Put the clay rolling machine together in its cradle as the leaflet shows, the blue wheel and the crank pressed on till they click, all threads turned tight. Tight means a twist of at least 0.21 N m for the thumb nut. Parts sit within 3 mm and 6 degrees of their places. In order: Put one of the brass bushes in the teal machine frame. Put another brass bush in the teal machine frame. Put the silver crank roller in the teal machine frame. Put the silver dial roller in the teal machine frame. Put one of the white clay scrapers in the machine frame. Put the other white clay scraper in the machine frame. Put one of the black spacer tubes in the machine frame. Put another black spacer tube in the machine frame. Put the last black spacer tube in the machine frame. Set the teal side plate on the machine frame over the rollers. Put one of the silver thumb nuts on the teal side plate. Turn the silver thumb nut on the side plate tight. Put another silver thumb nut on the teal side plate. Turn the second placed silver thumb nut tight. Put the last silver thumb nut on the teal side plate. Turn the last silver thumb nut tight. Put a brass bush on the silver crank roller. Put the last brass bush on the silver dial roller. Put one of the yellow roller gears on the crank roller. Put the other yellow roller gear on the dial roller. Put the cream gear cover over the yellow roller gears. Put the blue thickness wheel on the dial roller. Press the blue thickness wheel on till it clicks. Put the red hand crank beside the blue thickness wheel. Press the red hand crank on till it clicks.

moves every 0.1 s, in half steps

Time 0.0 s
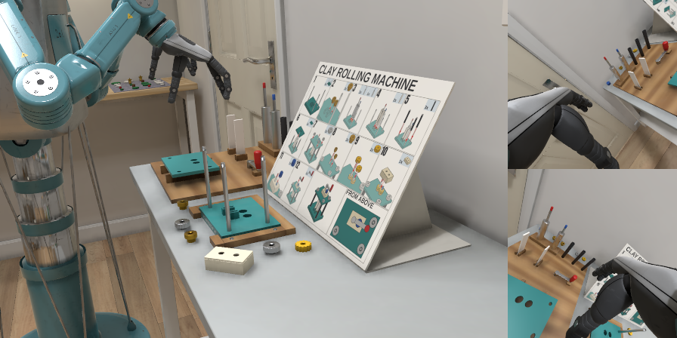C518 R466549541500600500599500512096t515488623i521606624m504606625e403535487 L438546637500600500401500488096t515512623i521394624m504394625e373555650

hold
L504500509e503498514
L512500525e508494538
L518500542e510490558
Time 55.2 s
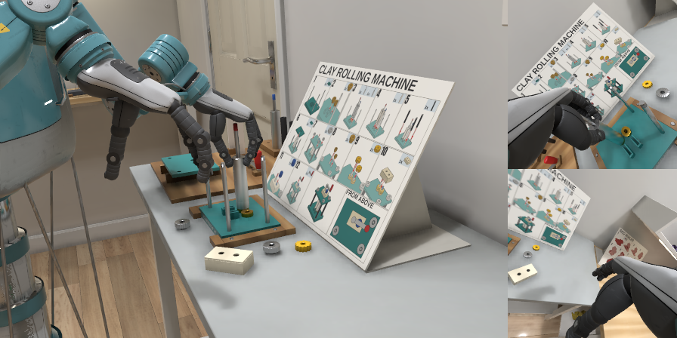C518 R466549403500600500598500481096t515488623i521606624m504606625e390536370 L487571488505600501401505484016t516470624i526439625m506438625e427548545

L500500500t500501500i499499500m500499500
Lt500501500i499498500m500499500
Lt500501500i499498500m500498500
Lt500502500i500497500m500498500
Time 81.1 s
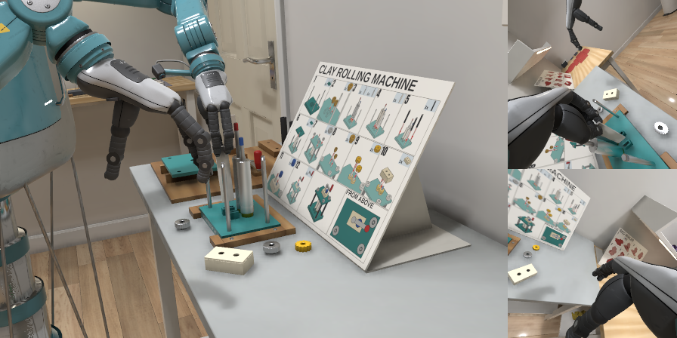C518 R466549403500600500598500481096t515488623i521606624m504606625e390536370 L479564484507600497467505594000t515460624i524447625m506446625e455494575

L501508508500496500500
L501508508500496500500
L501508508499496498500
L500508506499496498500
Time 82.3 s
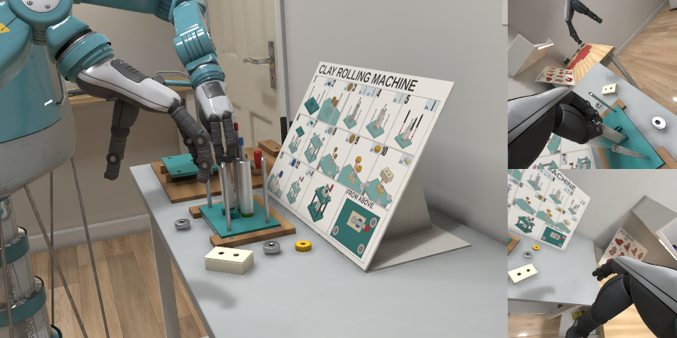C518 R466549403500600500598500481096t515488623i521606624m504606625e390536370 L480569486508600497464505593000t515460624i524447625m506446625e454497577

L500510500
L500508500
hold
hold
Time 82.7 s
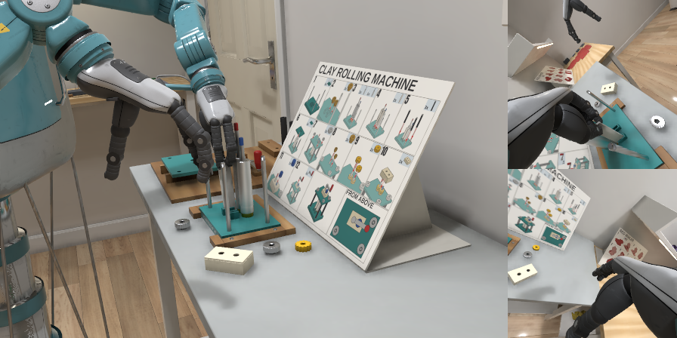C518 R466549403500600500598500481096t515488623i521606624m504606625e390536370 L480570486508600497464505593000t515460624i524447625m506446625e454498577

Lt502484494i497508497
Lt501493498i499504499m500504498
Lt500501500i501500500m500499500
Lt500501500i501499500
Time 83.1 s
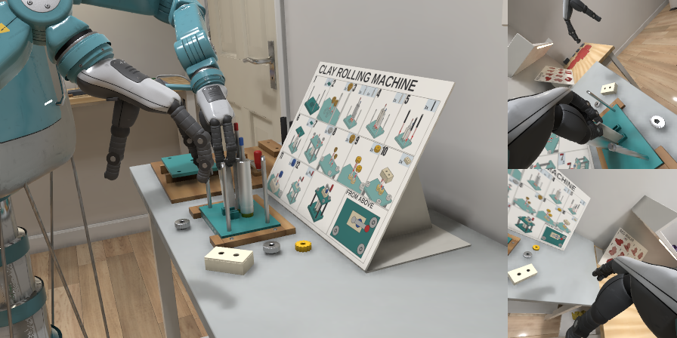C518 R466549403500600500598500481096t515488623i521606624m504606625e390536370 L480570486508600497464505593001t515462624i525446625m506445625e454498577

Lt500501500i500498500m500498500
Lt500501500i500497500m500498500
Lt500503500i500496500m500496500
Lt500507500i500493500m500493500
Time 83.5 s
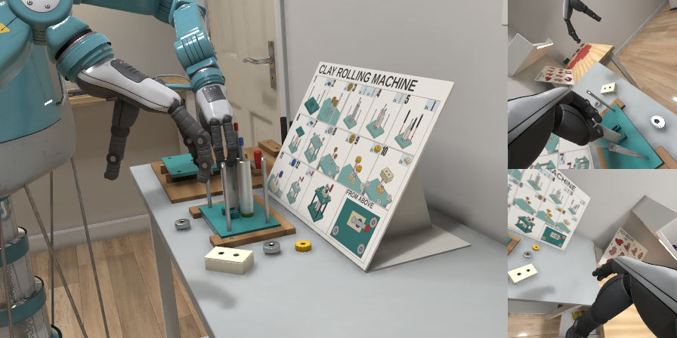C518 R466549403500600500598500481096t515488623i521606624m504606625e390536370 L480570486508600497464505593007t515464624i525442625m506442625e454498577

Li499494500
hold
hold
hold
hold
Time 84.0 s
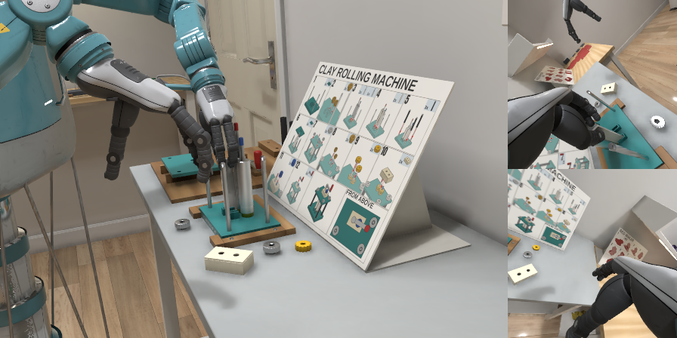C518 R466549403500600500598500481096t515488623i521606624m504606625e390536370 L480570486508600497464505593017t515470624i524437625m506437625e454498577

L500486500
L500466500
L494446511
L485436527
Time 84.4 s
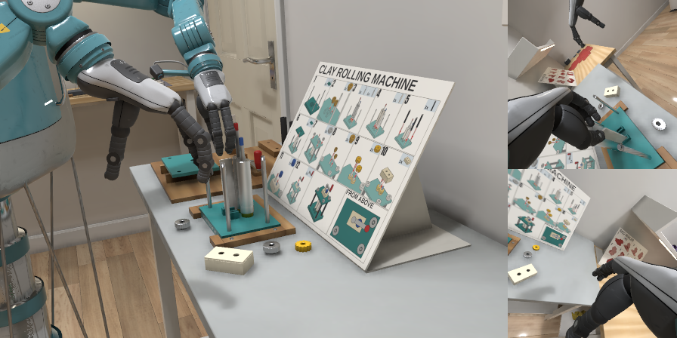C518 R466549403500600500598500481096t515488623i521606624m504606625e390536370 L479562488508600497464506593017t515470624i524437625m506437625e453495579

L471448552e465462554
L459474576501502502500e447466568
L452490587500502504500
L449494590
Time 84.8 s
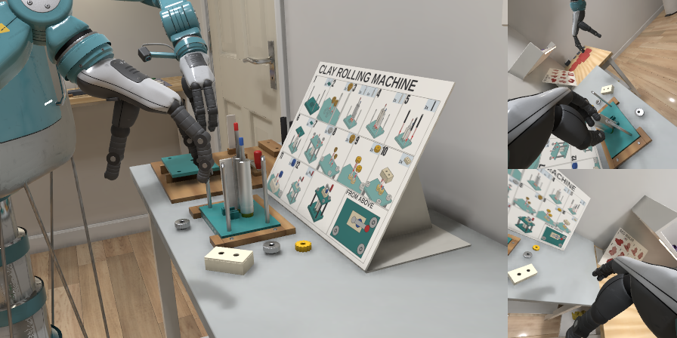C518 R466549403500600500598500481096t515488623i521606624m504606625e390536370 L470556504507600497464505593017t515470624i524437625m506437625e442488593

L452496591501502504500
L457496594
L464496595
L472496599501502504500
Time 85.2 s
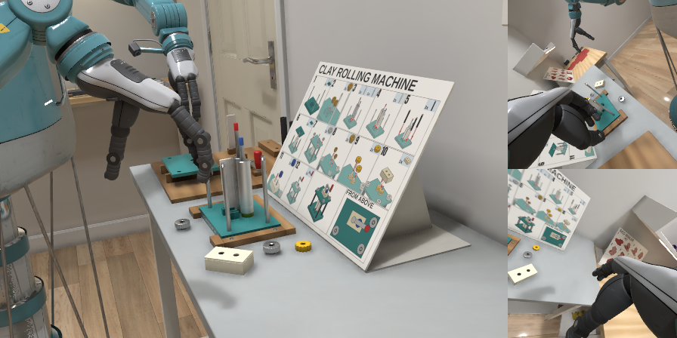C518 R466549403500600500598500481096t515488623i521606624m504606625e390536370 L462555522506600497465505594017t515470624i524437625m506437625e420485607

L483494601
L493496604
L504496604503502503500
L514496602
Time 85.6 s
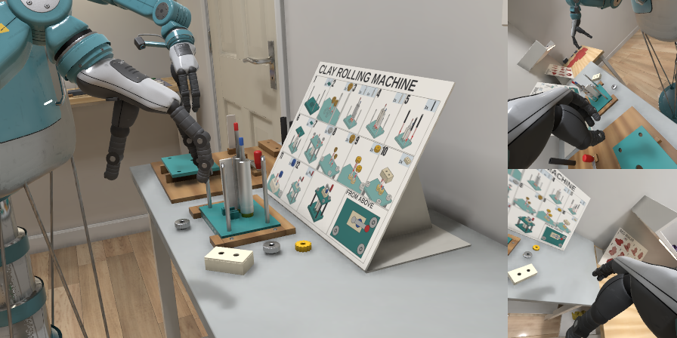C518 R466549403500600500598500481096t515488623i521606624m504606625e390536370 L460554547504600498466503594017t515470624i524437625m506437625e400483612

L524496600501504502500e467504504
L532496599501504502500e484506502
L536496598e501504502
L537496597503502503500e515502499
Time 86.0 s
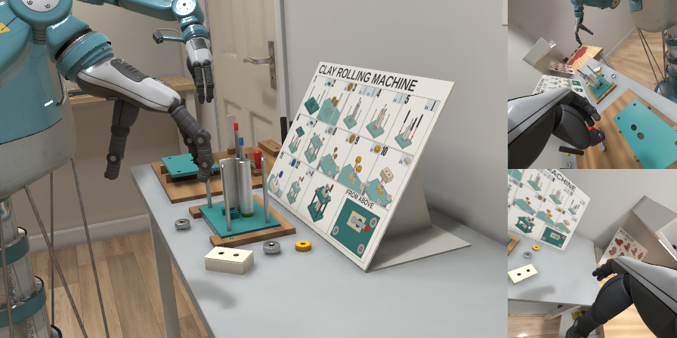C518 R466548403500600500598500481096t515488623i521606624m504606625e390536370 L466553566503600498467503595017t515470624i524437625m506437625e396483612

L537496597e522502496
L539496594e528502496
L539500594501500502500e539500496
L537504595501502504500
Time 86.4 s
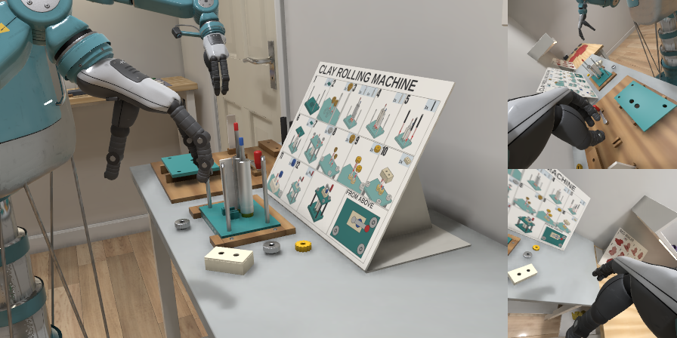C518 R466549403500600500598500481096t515488623i521606624m504606625e390536370 L475553590501600498469502595017t515470624i524437625m506437625e402484611

L531524580
L522548558
L513556534
L505548513
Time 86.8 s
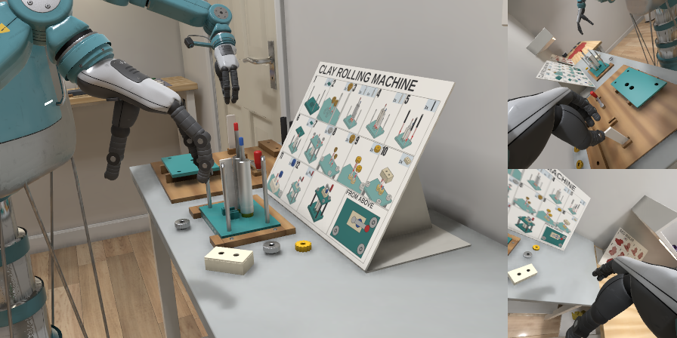C518 R466549403500600500598500481096t515488623i521606624m504606625e390536370 L479562600500600499469501595017t515470624i524437625m506437625e413484609

L501530502
hold
L498502501502500499500
hold
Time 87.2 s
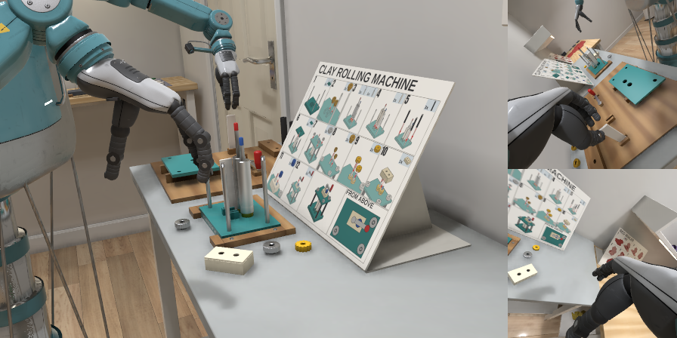C518 R466549403500600500598500481096t515488623i521606624m504606625e390536370 L479564601500600500469500595017t515470624i524437625m506437625e414485609

L500500500
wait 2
L502516495
L503532490
L502536493
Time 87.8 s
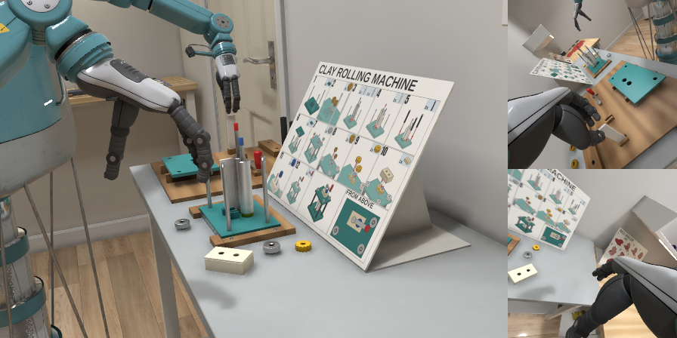C518 R466548403500600500598500481096t515488623i521606624m504606625e390536370 L479567600500600500469500595017t515470624i524437625m506437625e416486608

L501530497
L500518500
L500506500
hold
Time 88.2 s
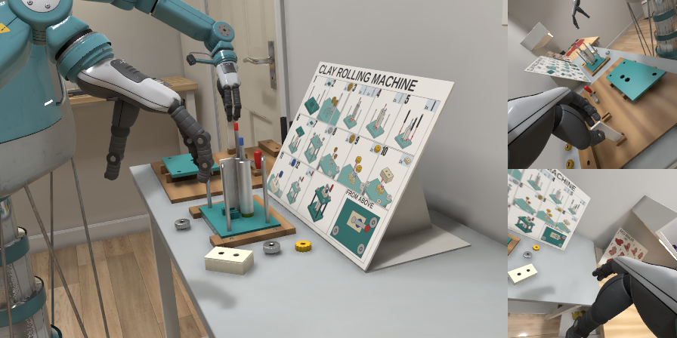C518 R466549403500600500598500481096t515488623i521606624m504606625e390536370 L479572599500600500469500595017t515470624i524437625m506437625e418487607

hold
Lt500494500i500504500m500505500
hold
Li500505500m500505500
Lt500495500i500505500m500505500
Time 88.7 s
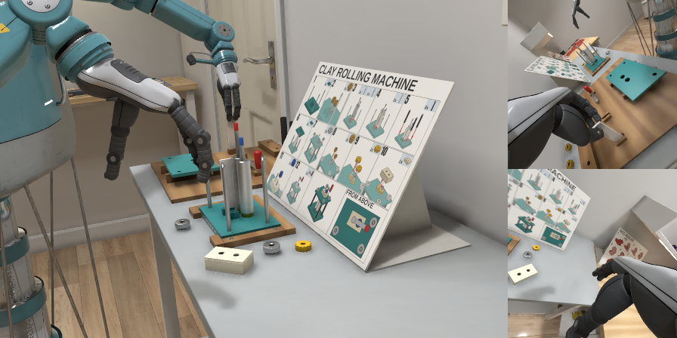C518 R466549403500600500598500481096t515488623i521606624m504606625e390536370 L479572599500600500469500595008t515464624i524441625m506442625e418487607

Lt500495500i500505500m500505500
Lt500495500i500505500m500505500
Lt500499500i500505500m500501500
Lt501493497i499503498m500503498
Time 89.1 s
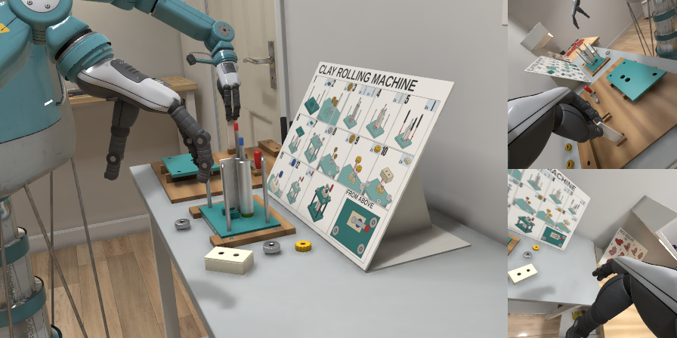C518 R466549403500600500598500481096t515488623i521606624m504606625e390536370 L479572599500600500469500595001t515462625i524446626m506446626e418487607

Lt501486494i498505497m500506496
Lt502480492i498506497m499508496
Lt502482493i498507497m499508496
Li498508497
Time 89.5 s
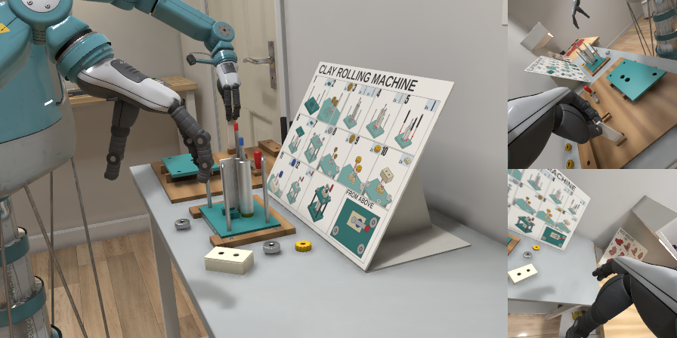C518 R466549403500600500598500481096t515488623i521606624m504606625e390536370 L479572599500600500469500595000t515460624i523446625m506446625e418487607

hold
hold
L500488500
L500468500
L496452489
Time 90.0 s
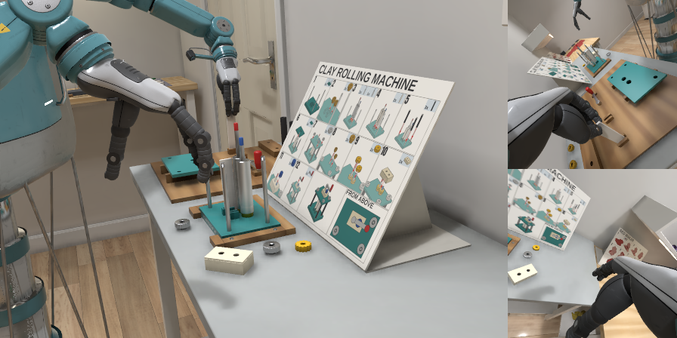C518 R466549403500600500598500481096t515488623i521606624m504606625e390536370 L479567599500600500469500595000t515460624i523446625m506446625e416486608

L490444468
L481450441
L473464418
L468474405
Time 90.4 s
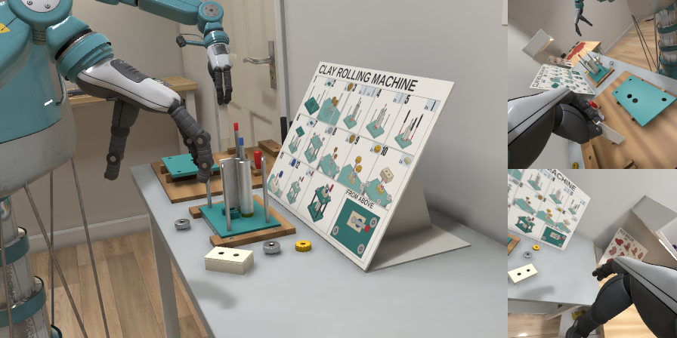C518 R466549403500600500598500481096t515488623i521606624m504606625e390536370 L475558585500600500469500595000t515460624i523446625m506446625e406484611

L466476400
L466478400
L466478400e485502501
L467476399e494502500
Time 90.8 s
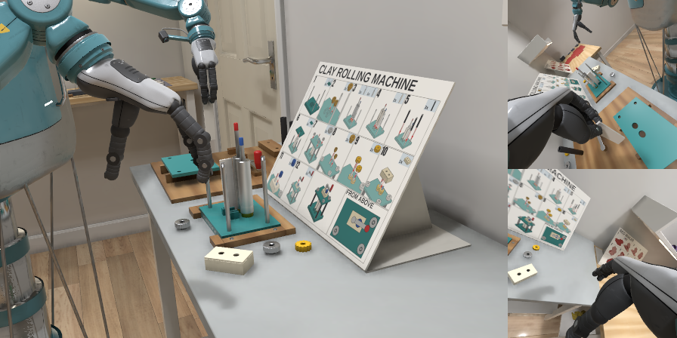C518 R466549403500600500598500481096t515488623i521606624m504606625e390536370 L467553563500600501469500595000t515460624i523446625m506446625e400483612

L467476399e504500499
L472476399498498501500e516498496
L478476399e532500494
L486476396e550502491
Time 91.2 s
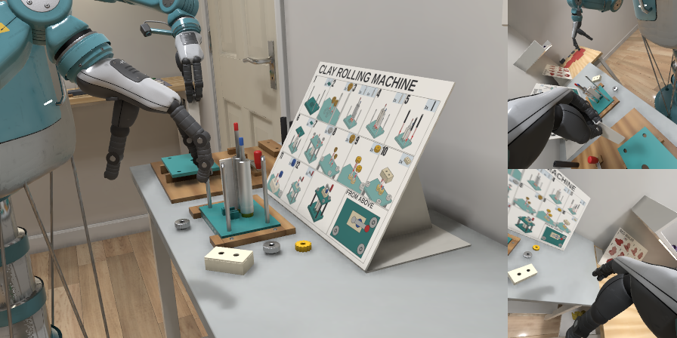C518 R466548403500600500598500481096t515488623i521606624m504606625e390536370 L462548541500600500468500595000t515460624i523446625m506446625e404483611

L492474396
L503474396
L512474397
L521472400e604490453
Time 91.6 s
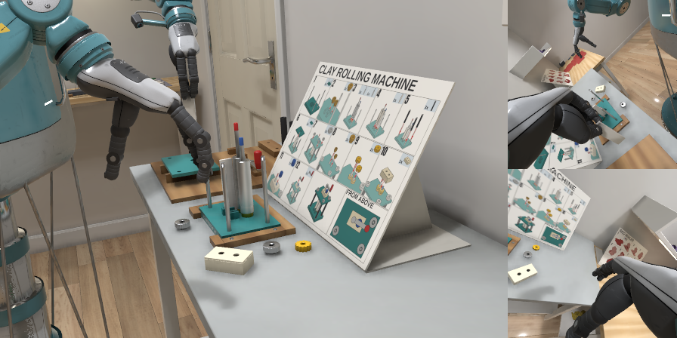C518 R466549403500600500598500481096t515488623i521606624m504606625e390536370 L463542519500600500469500595000t515460624i523446625m506446625e421483606

L528472401498498501500
L536472405
L541472407
L548474409500498500500
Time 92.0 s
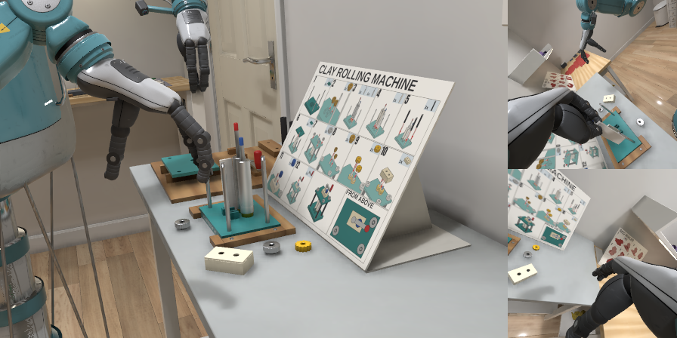C518 R466549403500600500598500481096t515488623i521606624m504606625e390536370 L470537500500600500468500595000t515460624i523446625m506446625e443480592

L550478408
L547496411
L544524414
L536556432e540522431
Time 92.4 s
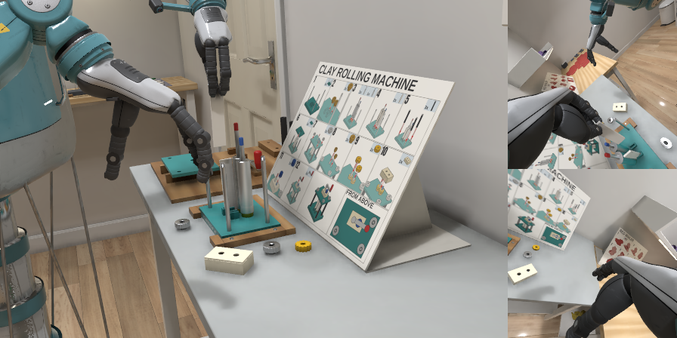C518 R466549403500600500598500481096t515488623i521606624m504606625e390536370 L481538479499600500467499594000t515460624i523446625m506446625e458480574

L523584459t501484494e523534455
L512596480
L504596494
L500580500
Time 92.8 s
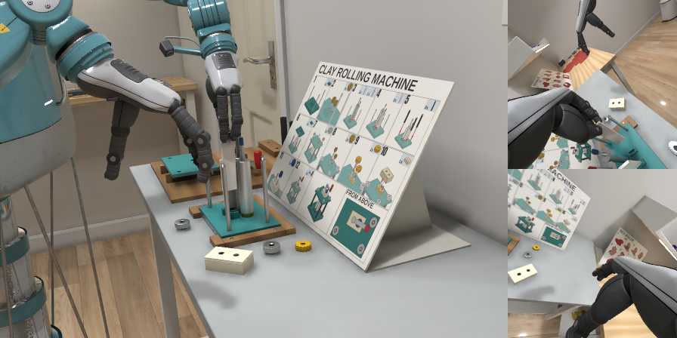C518 R466549403500600500598500481096t515488623i521606624m504606625e390536370 L483557474499600500467500594000t515460624i523446625m506446625e461489566

L499560503
L499536503
L501516502
hold
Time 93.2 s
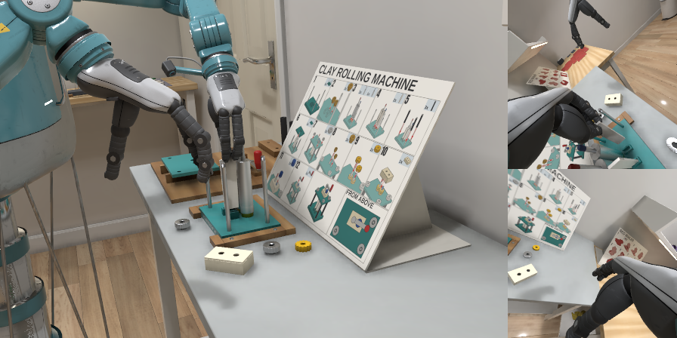C518 R466548403500600500598500481096t515488623i521606624m504606625e390536370 L483564475500600500467500594000t515460624i523446625m506446625e461494565

hold
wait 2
L499500503
L498502507499500498500
L497504510497500497500
